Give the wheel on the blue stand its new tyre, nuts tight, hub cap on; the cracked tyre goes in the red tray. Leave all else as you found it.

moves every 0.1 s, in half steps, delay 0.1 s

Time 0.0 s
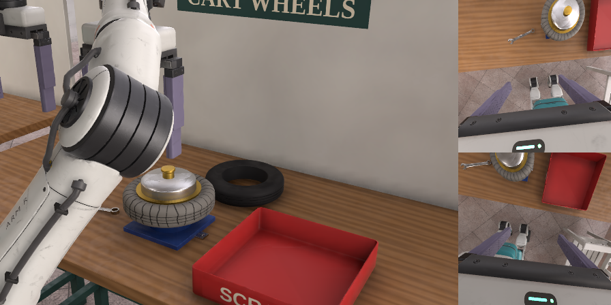C524 R469572428500600500587500451128e477538361 L408573480500600500587500451128e345534451

hold
B502500496
B508500486
B516500473
L504502502 B523499461
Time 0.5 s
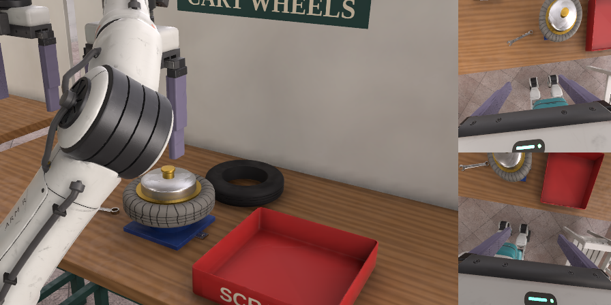C524 R473572426500600500585500448128e478538360 L414572481500600500585500448128e350534456

R502502500 B530498450
B535498440
L502500500 B539498433
R502500500 B541498429
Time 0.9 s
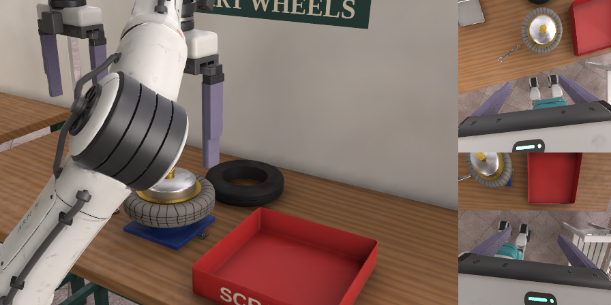C524 R489572420500600500574500433128e483539353 L441572484500600500574500433128e373534471

B542497428
L502500498 B542497428
B540497431
L500500500 B537498437
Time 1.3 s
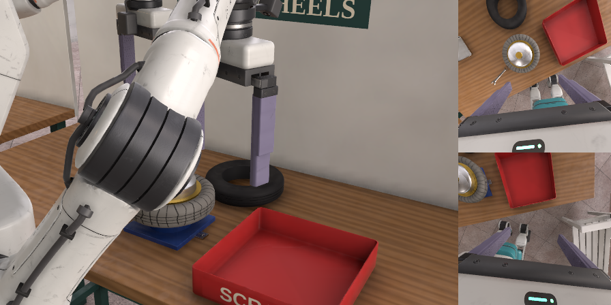C524 R507572408500600500558500418128e486539344 L474573481500600500558500418128e405534483

B532498445
B526499455
B519499466
B512500479
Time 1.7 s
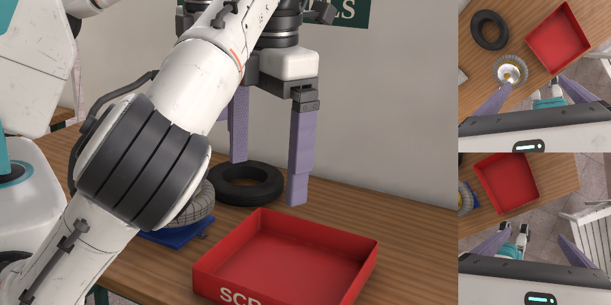C524 R517572398500600500545500411128e487539338 L495573475500600500545500411128e427534487

R498498502 B505500492
L496500502
hold
hold
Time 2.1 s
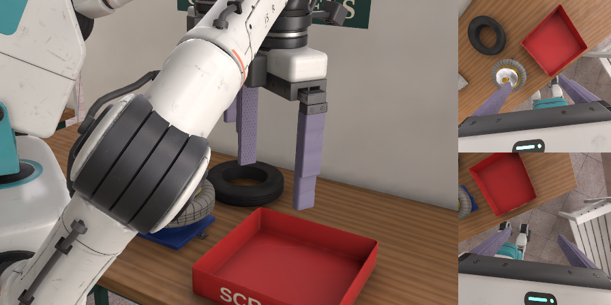C524 R517572398500600500544500410128e487538338 L497573475500600500544500410128e429534488

hold
hold
R500492500e500494500 L500494500e500494500
R500482500e500482500 L500482500e500482500
R500470500e500468500 L500470500e500468500
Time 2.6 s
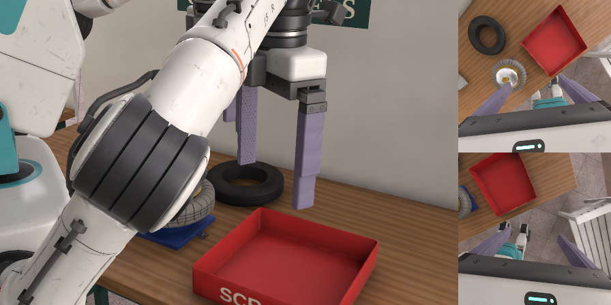C524 R518570398500600500544500410128e487537338 L497571475500600500544500410128e429532488

R500460500e500460500 L500458500e502460500
R500450500e498456504 L500448500e504458498
R500448500e498456504 L500448500e504460496
R500454500e498458502 L500456500e502460498
